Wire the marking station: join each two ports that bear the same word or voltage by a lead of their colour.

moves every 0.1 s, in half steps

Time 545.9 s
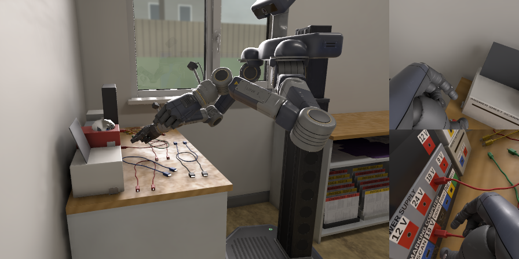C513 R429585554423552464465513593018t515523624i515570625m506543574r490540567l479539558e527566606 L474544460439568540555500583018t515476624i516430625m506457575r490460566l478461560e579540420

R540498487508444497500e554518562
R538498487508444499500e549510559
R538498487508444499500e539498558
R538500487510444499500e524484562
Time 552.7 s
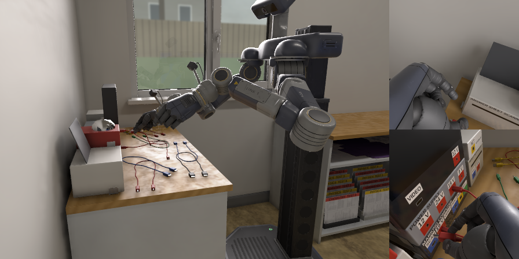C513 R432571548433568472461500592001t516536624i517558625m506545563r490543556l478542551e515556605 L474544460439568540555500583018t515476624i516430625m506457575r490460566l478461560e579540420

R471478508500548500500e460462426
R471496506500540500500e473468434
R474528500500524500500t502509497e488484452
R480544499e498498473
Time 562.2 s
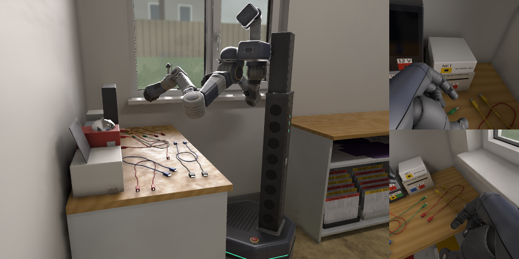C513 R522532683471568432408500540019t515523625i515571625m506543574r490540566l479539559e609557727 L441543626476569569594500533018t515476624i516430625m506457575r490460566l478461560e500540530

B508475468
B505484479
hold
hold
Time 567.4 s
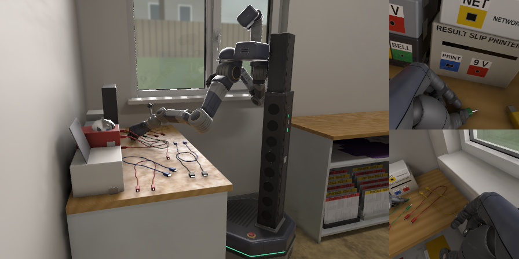C513 R529532695467568435411500546019t515523625i515571625m506543574r490540566l479539559e618557733 L410599624453568556576500564000t521465624i516446626m506456574r490460566l479461559e508563555

Lt495495499i501506497m500500499r500500499l500500499
L500512502t496485496i503515494m500500497r500500497l500500498
Lt496482494i503517492r500500498l501500498
L500508500t496490496i501508496
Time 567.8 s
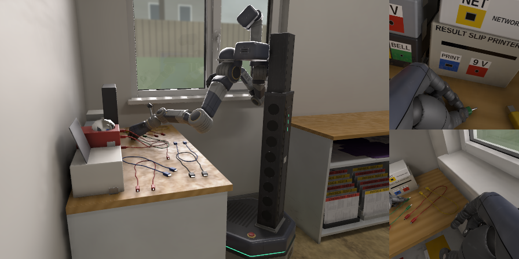C513 R529532695467568435411500546019t515523625i515571625m506543574r490540566l479539559e618557733 L410599624453568556576500564000t521464624i518451624m506456572r490460564l479461558e508563555

L502506498500500498500t494503499i499492500m500500501r500500501l500500501
L502504498t494511500i497481501m500500503r500500502l500500502
L504502499t494513501i497480501
L504490499t493514502
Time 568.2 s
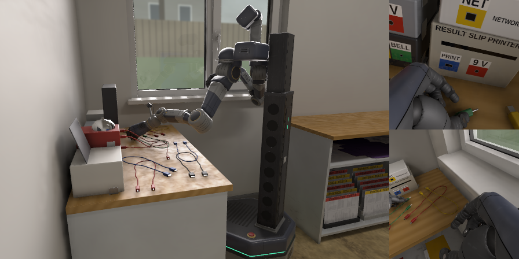C513 R528532695467568435411500546019t515523625i515571625m506543574r490540566l479539559e618557733 L410599624453568557577499564013t519473624i515433625m506456574r490460566l479461559e508563555

L508478501t492511501i499495500e495492493
L527468510e503496492
L546468516t500499500e513506496
L537478513498498502500t502497500e510506499
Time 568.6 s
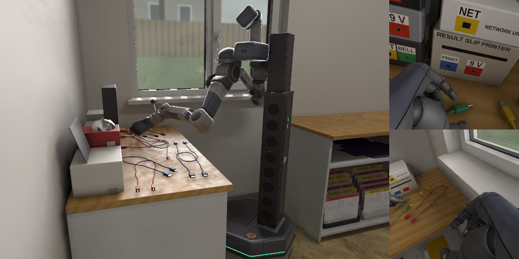C513 R528532695467568435411500546019t515523625i515571625m506543574r490540566l479539559e618557733 L416593626453568556576499565021t513479625i515431625m506456574r490460566l479461559e509562554

Lt502496500e502502502
L502500500500500500500
hold
L498500498t500495500i500503500
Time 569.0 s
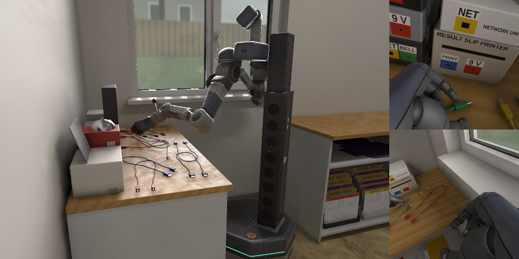C513 R528532695467568435411500546019t515523625i515571625m506543574r490540566l479539559e618556733 L417593626453568556576500565017t515476625i515431625m506456574r490460566l479461559e510563554

L488506498500490500500i500504500
L480514497500480500500i500504500
L478522499502486500500t500497499
L480524497t501490497i501509498m500500498r500500498l500500499
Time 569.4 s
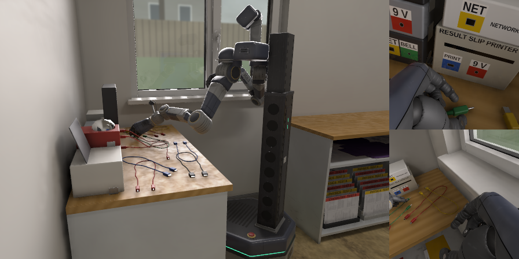C513 R528532695467568435411500546019t515523625i515571625m506543574r490540566l479539559e618556733 L412596626448568551570499572010t515470624i515435625m506456574r490460566l479461559e508564559

L489516494t500496499i500503499m499500500r499500500l501500500
L495506493t501490497i501510497m500500498r500500498l500500498
L492502487t500505501i500496501m500500501r500500501l500500501
L486500482t500499500i500502500m500500499r501500500l500499500
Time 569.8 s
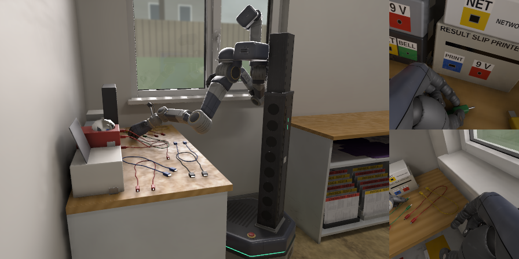C513 R529532695467568435411500546019t515523625i515571625m506543574r490540566l479539559e618556733 L410598624448568551570499572002t516465623i516440624m506456573r490460565l479461559e508564559

L488502486t499508502i499494502m500500501r500500502l500500501e491490495
L495504493t499506502m500500501r500500501
L500504498t499507502
Lt499503501
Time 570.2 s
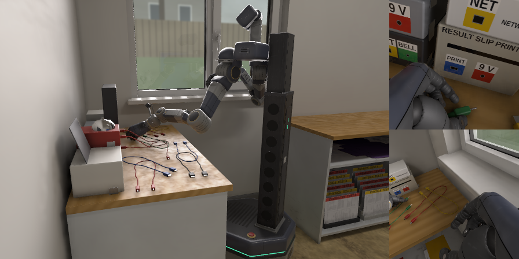C513 R528532695467568435411500546019t515523625i515571625m506543574r490540566l479539559e618557733 L408599622448568551570499572011t515473625i515436625m506456574r490460566l478461559e507563558

Lt500499500
hold
Lt500493499i500503500
L502500500498498500500t500493499i500504500
L504502501t500494500i500504500
Lt500496500i501505500
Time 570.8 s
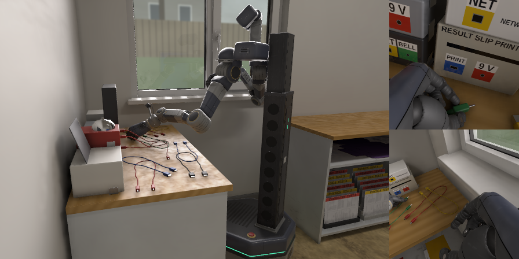C513 R528532695467568435411500546019t515523625i515571625m506543574r490540566l479539559e618557733 L408599623448569550569500572003t515466624i515440625m506456574r490460566l478461559e507564559

L502498500500500502500t500496500i501505500
L502498500t500499500i500501500
Lt501491497i501508497m500500499r500500499l501500499
Lt502482493i503516493m500500497r500500497l501500497
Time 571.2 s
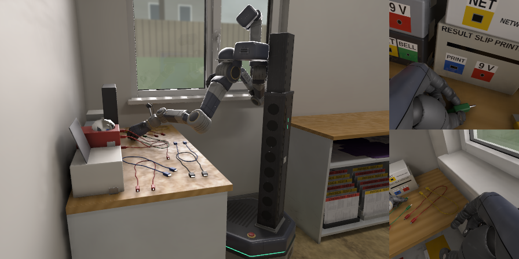C513 R528532695467568435411500546019t515523625i515571625m506543574r490540566l479539559e618557733 L409599623447568550569501572001t515465625i516441626m506456574r490460566l479461559e507564559

Lt503478490i504521490
Lt502479491m500500497r500500497
Lt502479492i502521491m500500497r500500497l501500498
Lm500500497l501499498
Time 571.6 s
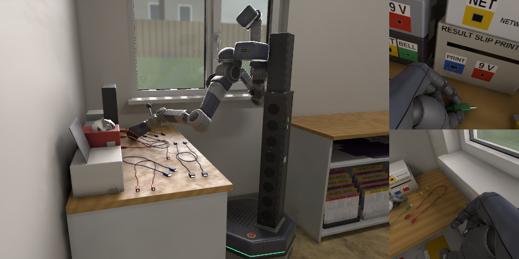C513 R528532695467568435411500546019t515523625i515571625m506543574r490540566l479539559e618557733 L409599623447568550569500572000t514463623i518442625m506456570r490460562l479461556e507564559

Li502521491m500500497r500500497l500499498
Lm500500497r500500497l500500498
hold
Lm500500497r500499497l500499498
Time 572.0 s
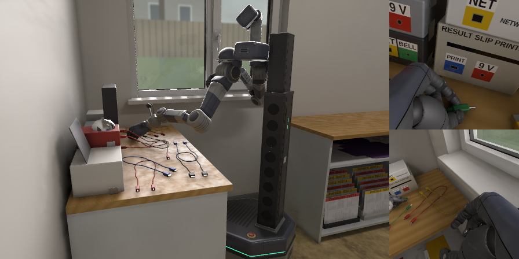C513 R528532695467568435411500546019t515523625i515571625m506543574r490540566l479539559e618557733 L409599623447568550569501572000t514463624i516442625m507456567r491460559l479460553e507564559

Le516520516
Lm500500497e534538535
L502498500m500499498r499499499l500499499e539542544
Le536538545
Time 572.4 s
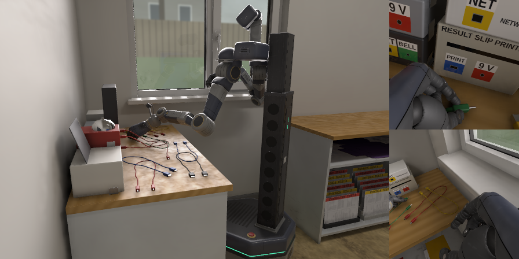C513 R528532695467568435411500546019t515523625i515571625m506543574r490540566l479539559e618556733 L408599623447568550569500572000t514463624i516442625m507456564r490459557l479459552e513570564

Le532532545
Lm500500499r500498499e530526544
Le526522544
Le522520543
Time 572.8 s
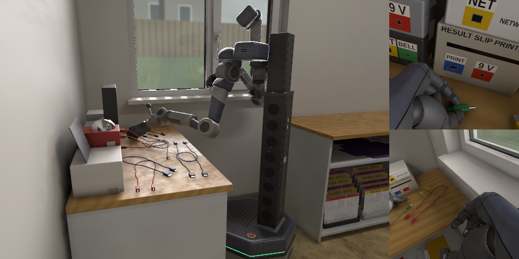C513 R528532695467568435411500546019t515523625i515571625m506543574r490540566l479539559e618556733 L409599623447568550569500572000t514463624i516442625m507455563r490457556l478458551e520576574

Le521516541
Le517512539
Le514510534
Le512508534
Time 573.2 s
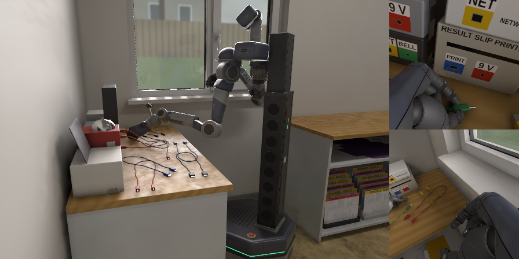C513 R529532695467568435411500546019t515523625i515571625m506543574r490540566l479539559e618557733 L409599623447569550569500572000t514463624i516442625m507455562r490457556l478458551e524579582

Le512506532
Le510504530
Le508504529
Le506504527
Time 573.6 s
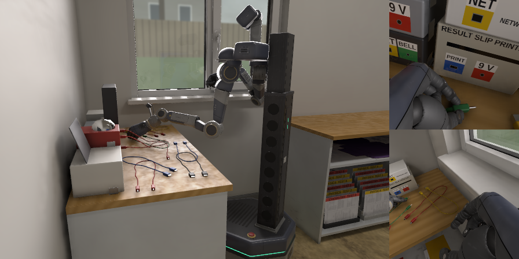C513 R529532695467568435411500546019t515523625i515571625m506543574r490540566l479539559e618557733 L409600623447569550569500572000t514463624i516442625m507455562r490457556l478458551e527580589

Le506502527
Le506500527
Le505500525
Le505500525
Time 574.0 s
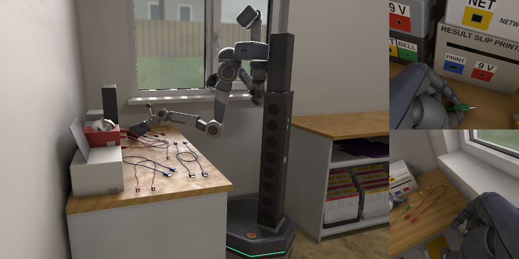C513 R529532695467568435411500546019t515523625i515571625m506543574r490540566l479539559e618557733 L409600623447568550569501572000t514463624i516442625m507455562r490457556l478458551e528581594

Le504500527
Le504498527
Le502498527
Le502498527
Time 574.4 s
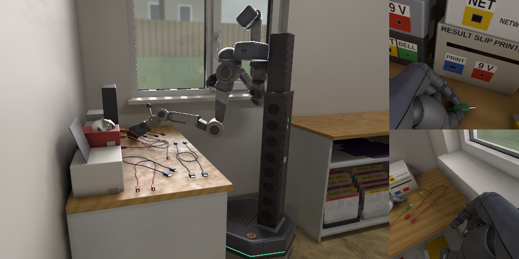C513 R529532695467568435411500546019t515523625i515571625m506543574r490540566l479539559e618556733 L409599623447568550569501572000t514463624i516442625m507455562r490457556l478458551e530581600

Le502498529
Le502496529
L500498500e502494531
L499492504e498494526
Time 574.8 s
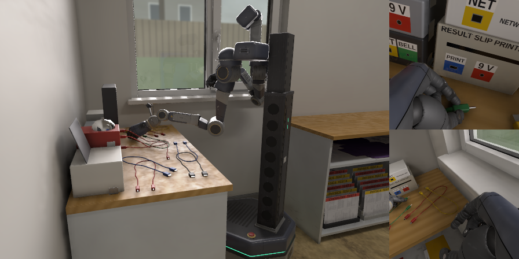C513 R529532695467568435411500546019t515523625i515571625m506543574r490540566l479539559e618556733 L408599623447568550569501572000t514463624i516442625m507455562r490457556l478458551e531580606

L497482508500502500500
L494476511500512500500
L492476513500524500500
L490478511500536500500
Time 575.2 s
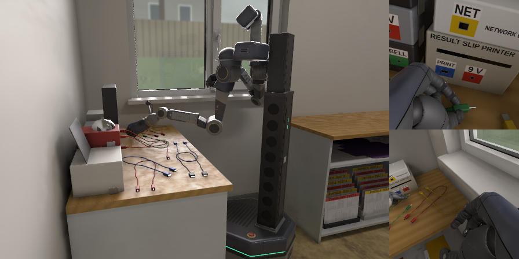C513 R529532695467568435411500546019t515523625i515571625m506543574r490540566l479539559e618557733 L407595626452569555576501565000t514463624i516442625m507455562r490457556l478458551e529579608

L488480511500544500500
L495452507500532500500
L505414505500510500500
L518390500500490500500
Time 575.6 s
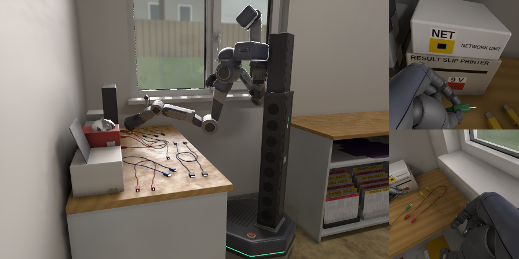C513 R528532695467568435411500546019t515523625i515571625m506543574r490540566l479539559e618557733 L407584628465568564588500548000t514463624i516442625m507455562r490457556l478458551e522578607

L525384493500478500500
L528384486500472500500
L528386484500470500500
L527402481500464500500
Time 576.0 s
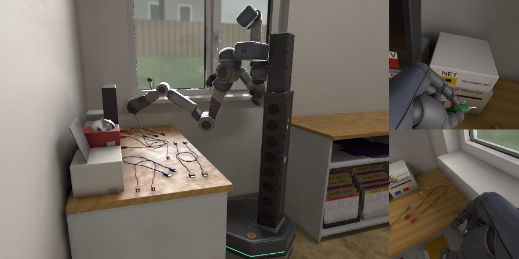C513 R529532695467568435411500546019t515523625i515571625m506543574r490540566l479539559e618557733 L412559626453569556577501564000t514463624i516442625m507455562r490457556l478458551e518574614

L525422479500458500500
L522452475500454500500
L518480470502452500500
L514496470502450500500
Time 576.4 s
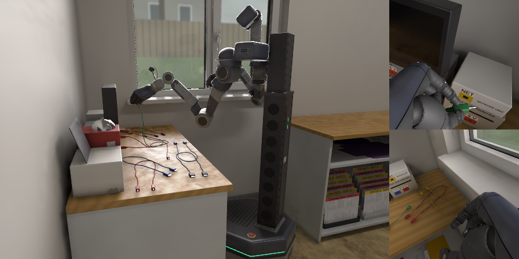C513 R529532695467568435411500546019t515523625i515571625m506543574r490540566l479539559e618557733 L416548620438568538552500585000t514463624i516442625m507455562r490457556l478458551e516571620

L512500469500450500500
L512500469500450500500
L512498469500450500500
L512498471500450500500e490478529
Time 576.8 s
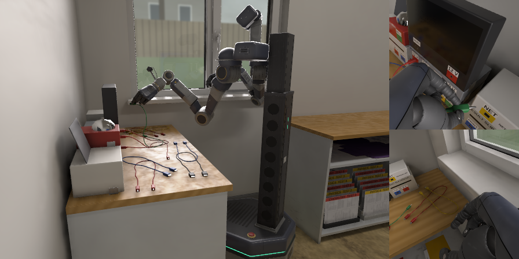C513 R529532695467568435411500546019t515523625i515571625m506543574r490540566l479539559e618557733 L418548612428568512517500599000t514463624i516442625m507455562r490457556l478458551e515569624

L512502469500452500500e488476529
L504530470500454500500
L494566469500456500500
L486592468500460498500
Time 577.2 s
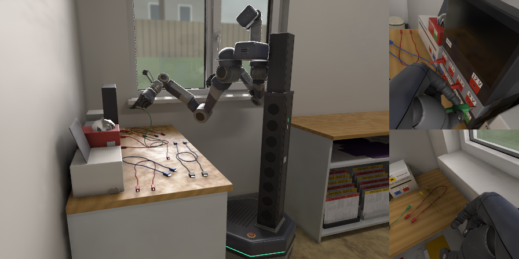C513 R529532695467568435411500546019t515523625i515571625m506543574r490540566l479539559e618557733 L419555605428568486481500598000t514463624i516442625m507455562r490457556l478458551e513566627

L482604469500464498500
L480608471500468500500t505479491
L479608473500470502500
L481596477502478500500
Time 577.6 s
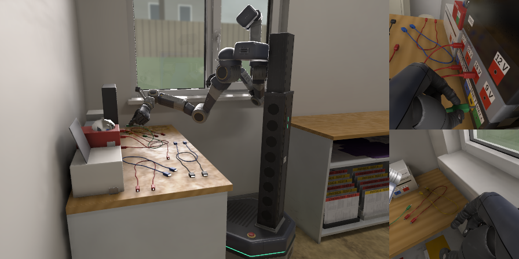C513 R529532695467568435411500546019t515523625i515571625m506543574r490540566l479539559e618557733 L414579598434568468457501590000t514463624i516442625m507455562r490457556l478458551e510565625

L480576485
L485552492
L492532497500500500500
L498516500
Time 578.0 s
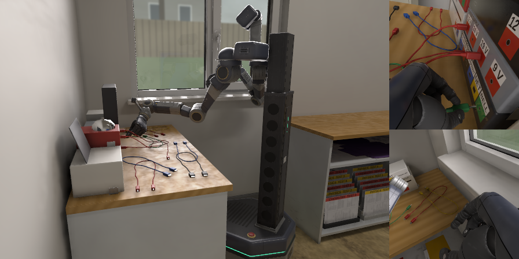C513 R529532695467568435411500546019t515523625i515571625m506543574r490540566l479539559e618557733 L411592596436568465453501588000t515463624i516442625m507455562r490457556l478458551e507564623

hold
hold
hold
L501500496499506504500
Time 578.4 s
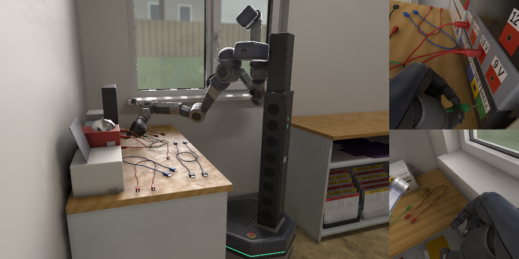C513 R529532695467568435411500546019t515523625i515571625m506543574r490540566l479539559e618557733 L411592596436568465453501588000t515463624i516442625m507455562r490457556l478458551e507564623

L501502492499512508500
L499500494499510508500
L496498497
L492500497
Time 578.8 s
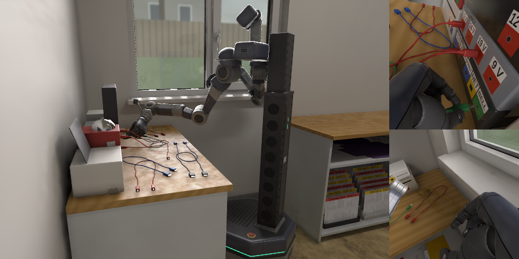C513 R529532695467568435411500546019t515523625i515571625m506543574r490540566l479539559e618557733 L410593595431565469459499591000t515463624i516442625m507455562r490457556l478458551e510567622

L493502495
L495500495502498500500t503480492
L494498497506496503500
L492496499506492503500
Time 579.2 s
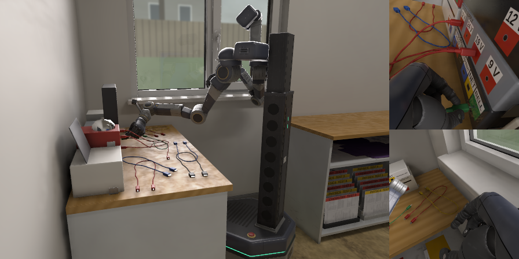C513 R529532695467568435411500546019t515523625i515571625m506543574r490540566l479539559e618557733 L408593595431565469457497590000t514463624i516442625m507455562r490457556l478458551e508566622

L490496499506492503500
L491498495508494503500
L489502490509498505500
L487500492507498505500
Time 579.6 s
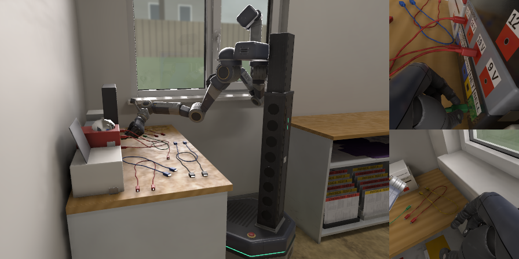C513 R529532695467568435411500546019t515523625i515571625m506543574r490540566l479539559e618557733 L407593595431565469453492588000t513462623i516442625m507455562r490457556l478458551e505564622

L486498496
L488498498502498500500
hold
hold
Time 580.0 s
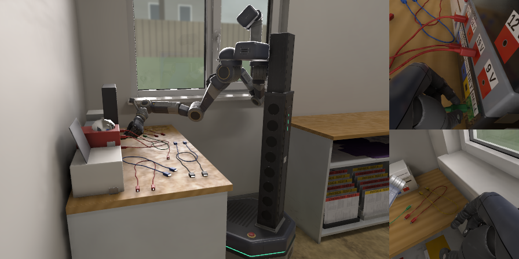C513 R529532695467568435411500546019t515523625i515571625m506543574r490540566l479539559e618557733 L407592594431566469451490587000t512462623i516441625m507455562r490457556l478458551e504563623

L488500500499496504500t506476489i505526488
L484500502499494506500t507466482i507535480
L482502496503500508500t508465481i508536479
L483504490509504511500i508537479
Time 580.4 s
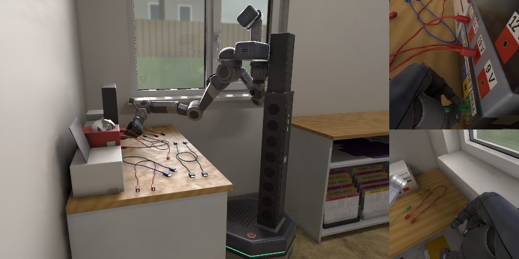C513 R529532695467568435411500546019t515523625i515571625m506543574r490540566l479539559e618557733 L406592594430564467449488585000t509460622i516441625m507455562r490457556l478458551e503562623

L482504498505498509500
L477498505499492504500
L477498503499496504500
L478502497503504505500
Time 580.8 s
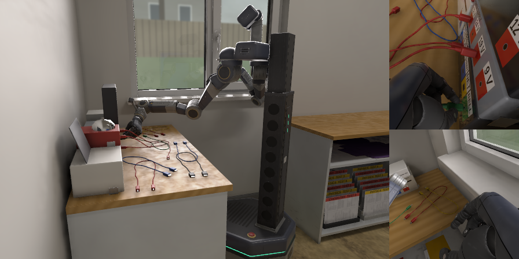C513 R529532695467568435411500546019t515523625i515571625m506543574r490540566l479539559e618557733 L405592594430562464445485582000t506457621i516439626m507455562r490457556l478458551e500560623

L483504494t513470484i508540478
hold
hold
hold
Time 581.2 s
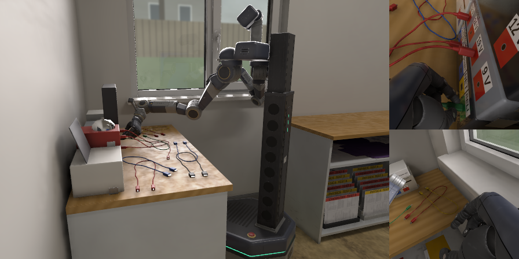C513 R529532695467568435411500546019t515523625i515571625m506543574r490540566l479539559e618556733 L404592594429562466446484583000t505456620i516439626m507455562r490457556l478458551e501560623

hold
hold
L494500499t513472485i507540478
L500498498500502500500t512482492i505530486m500500502r500501502l500500501
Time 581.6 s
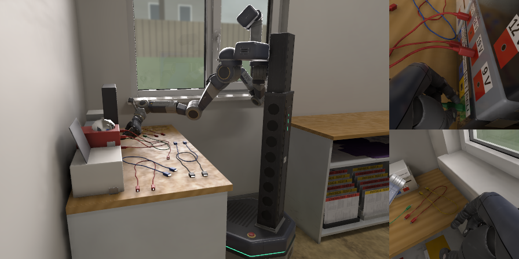C513 R529532695467568435411500546019t515523625i515571625m506543574r490540566l479539559e618557733 L404592594429562466447484583000t506456620i516439626m507455562r490457556l478458551e501561623

L502498498500500500500t510502501i501509496m500501507r500501504l501503503
L502496500t509517504i499493500m500501510r500503507l501502507
L508488503t509519503i498490500r500502508
L517476506t506518502i498490500m499500505l500500504
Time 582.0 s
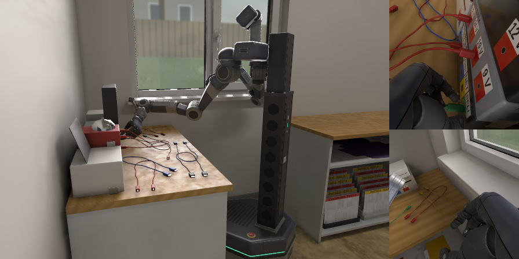C513 R528532695467568435411500546019t515523625i515571625m506543574r490540566l479539559e618557733 L405590594429562466446484583013t515473624i515433625m507456572r490460564l479461558e502561623

L532460516500508500500t501508500i499495500r500500502l500500502e534516517
L537446527500518500500t500501500i500499500m500500502r500500501
L518442543498532498500t499498500i500501500m500500501l500500501
L497444554496546497500
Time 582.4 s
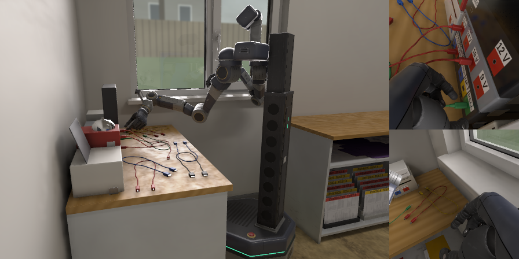C513 R529532695467568435411500546019t515523625i515571625m506543574r490540566l479539559e618556733 L409579603424562480463485591018t515476624i515430625m506457574r490460566l479461559e510565626

L490450559494554497500
L495454564494556497500
L515466569496556497500
L532476575496556499500
